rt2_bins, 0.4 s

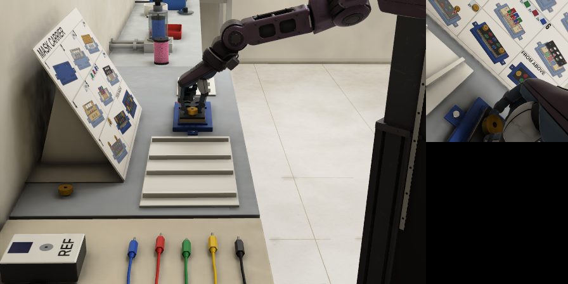R 98 -527 46, 0 0 -100, 71 -71 0, 10, tips 8 23 105, 17 55 106, 5 37 61, -8 35 55, -18 33 50. Base. Camera 1046 426 522, -67 -63 -38, -69 73 1

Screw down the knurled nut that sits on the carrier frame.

0 128 128 128 128 128 128 215 128 117 130 126 139 130 128 128 128 128 128 128 128 128 128 128 128 128
